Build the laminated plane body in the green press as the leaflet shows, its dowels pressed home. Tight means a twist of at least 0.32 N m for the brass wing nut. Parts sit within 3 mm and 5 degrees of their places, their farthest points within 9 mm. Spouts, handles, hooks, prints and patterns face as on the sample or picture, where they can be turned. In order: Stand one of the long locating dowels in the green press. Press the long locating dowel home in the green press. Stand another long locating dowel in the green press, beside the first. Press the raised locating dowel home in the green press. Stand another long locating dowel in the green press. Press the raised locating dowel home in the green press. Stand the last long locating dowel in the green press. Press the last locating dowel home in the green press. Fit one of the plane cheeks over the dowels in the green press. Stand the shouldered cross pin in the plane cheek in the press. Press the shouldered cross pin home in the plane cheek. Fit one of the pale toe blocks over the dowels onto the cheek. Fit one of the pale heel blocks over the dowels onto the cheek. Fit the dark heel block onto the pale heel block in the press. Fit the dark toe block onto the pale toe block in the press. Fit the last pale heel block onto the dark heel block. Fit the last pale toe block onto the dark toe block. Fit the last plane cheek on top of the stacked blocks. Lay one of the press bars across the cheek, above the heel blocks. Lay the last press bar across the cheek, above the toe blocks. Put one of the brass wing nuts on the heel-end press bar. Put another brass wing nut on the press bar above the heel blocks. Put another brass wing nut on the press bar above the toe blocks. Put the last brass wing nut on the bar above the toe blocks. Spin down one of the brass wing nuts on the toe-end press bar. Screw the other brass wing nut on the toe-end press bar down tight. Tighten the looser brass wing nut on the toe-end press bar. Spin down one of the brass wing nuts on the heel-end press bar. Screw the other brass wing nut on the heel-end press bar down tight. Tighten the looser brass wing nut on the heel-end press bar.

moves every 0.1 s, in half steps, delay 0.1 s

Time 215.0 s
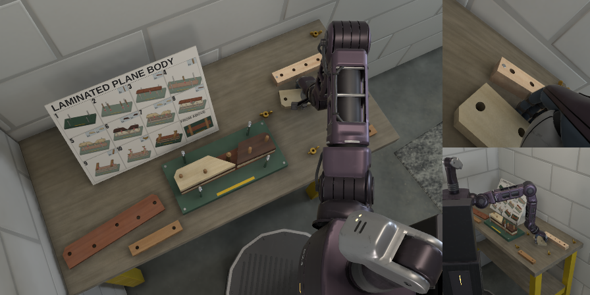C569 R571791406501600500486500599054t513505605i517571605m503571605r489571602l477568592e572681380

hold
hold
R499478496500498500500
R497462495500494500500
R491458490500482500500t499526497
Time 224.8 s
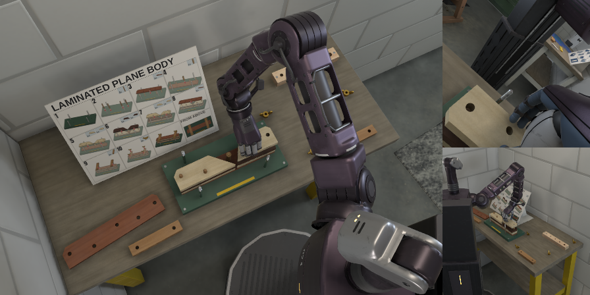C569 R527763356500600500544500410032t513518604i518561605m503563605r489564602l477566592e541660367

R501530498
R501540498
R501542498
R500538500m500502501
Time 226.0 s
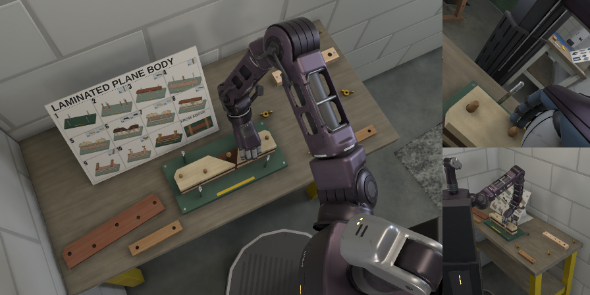C569 R527770355500600500544500410037t512514604i517562605m503563605r489565602l477567592e539666369

R500460502500508500500t500491500i500517500m501514500r500508500l501505501
R502436501502518500500t500495500i500505500m500504500r500503500l500503500
R505436503502530500500t500487500i500508499m500509499r500511500l500508499
R504452507500536500500t500493500i500501499m499503499r500507500
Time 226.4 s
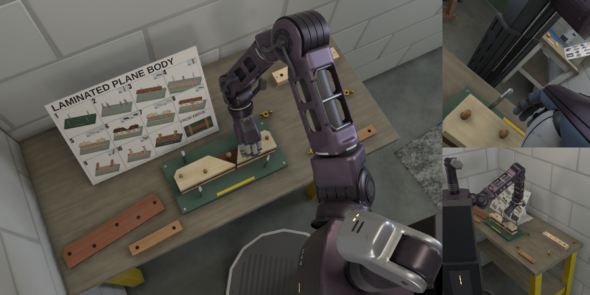C569 R527760357500600501533501406056t512507605i517576606m504575606r489572603l477573592e545658367

R503472512500538500500t500492500i500504500m500505500r500508500l500507498
R501484514500538500500i500502500m500502500l500504499
R503492512500538500500l500503499
R503496512500538500500
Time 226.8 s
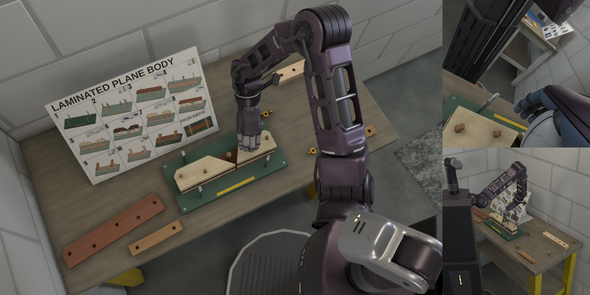C569 R528756359500600500510500400068t512500605i517580606m503580605r489580603l477580590e551655367

R503498512500540500500
R503498512500538500500
R502500510500538500500
R502500510500538500500
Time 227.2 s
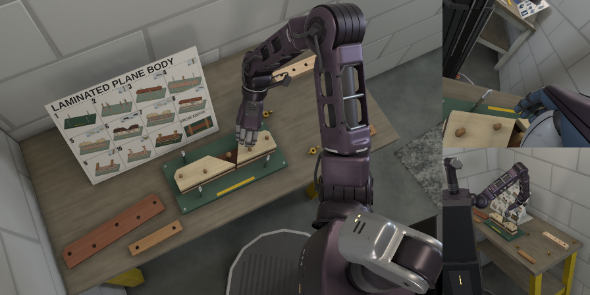C569 R529756362500600500482500402068t512499605i517580606m504580605r489580603l477581589e557655369

R503500512500540500500
R503498512500538500500
R503498512502538500500
R503498512502538500500e520496499
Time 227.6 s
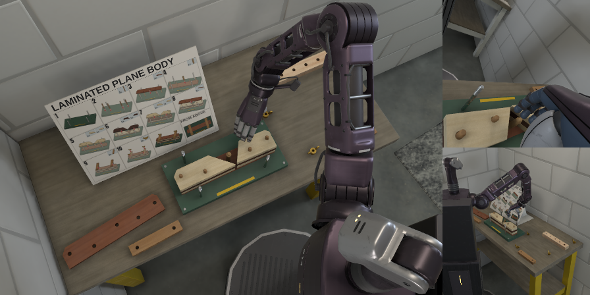C569 R529755365500600500456500410068t512499605i517580606m504580605r489580603l477581589e563654369

R502498510500538500500e520496499
R502500510500538500500e522498499
R503500512500538500500e525500500
R503498512500540500500
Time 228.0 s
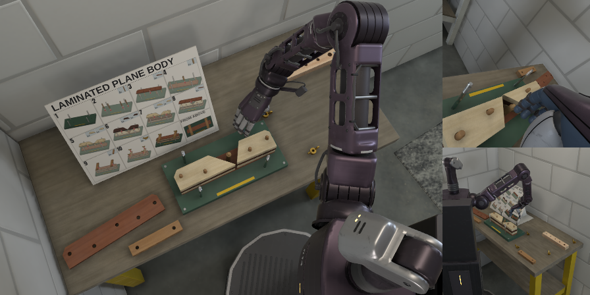C569 R530755367500600500433500425068t512499605i517580606m504580605r489580603l477581589e568653369

R503498512500538500500
R502500510500538500500
R500500510502538500500
R501500512502538500500
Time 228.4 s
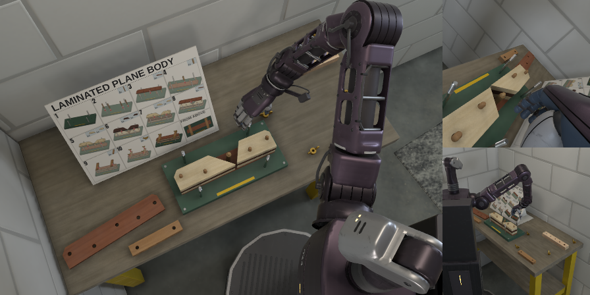C569 R530755370500600499415500447068t512499605i517580606m504580605r489580603l477581589e573653368

R502498510500532500500
R501498506500524500500
R500500502500514500500
hold
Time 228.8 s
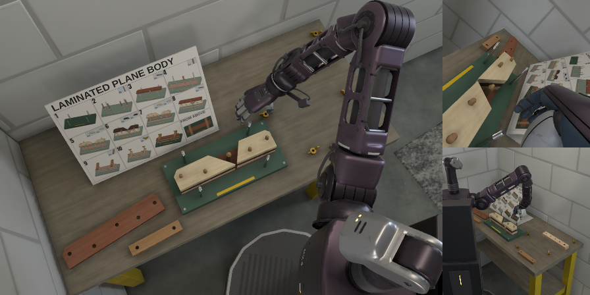C569 R531755372500600500406500465068t512499605i517580606m504580605r489580603l477581589e579653368

hold
hold
B500503502
B500512511
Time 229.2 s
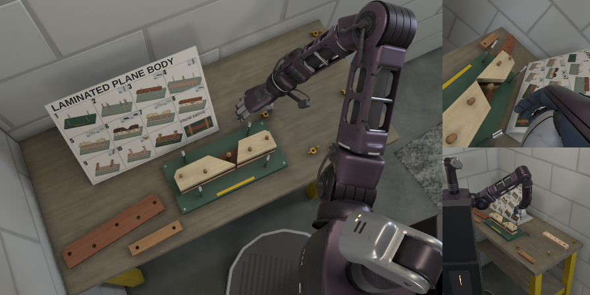C569 R531755372500600500406500466068t512499605i517580606m504580605r489580603l477581589e579653368

B499525524
B498539536
B497550546
B496558553
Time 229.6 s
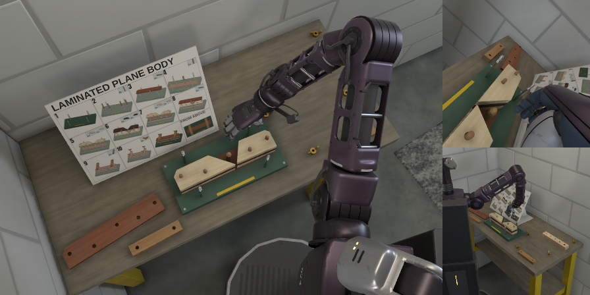C569 R521756356500600499409500459068t512499605i517580606m504580605r489580603l477581589e572653358

B495562557
B495563558
B496558554
B497552548
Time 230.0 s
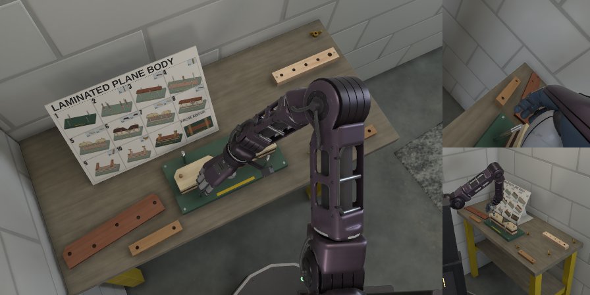C569 R504755318500600500417500444068t512499605i517580606m504580605r489580603l477581589e555653330

R500500502 B497541538
B498529527
B499515515
hold
